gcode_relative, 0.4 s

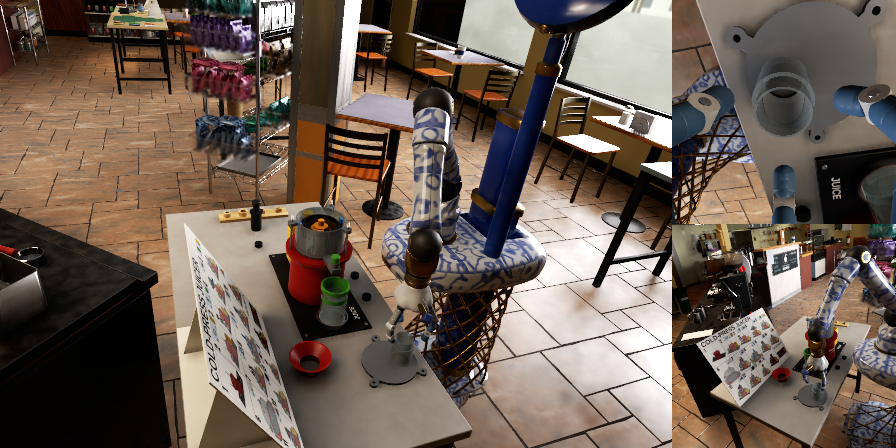R 312 330 104, 0 0 -100, 76 -65 0, 75, tips 0 -46 146, 40 23 146, -39 23 146. Base. Camera 834 1052 878, -34 -80 -50, -94 34 9

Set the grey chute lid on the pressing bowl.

G91 G1 X0.7 Y-0.1 Z-38.8 A0.0 B0.0 C0.0 S75.8
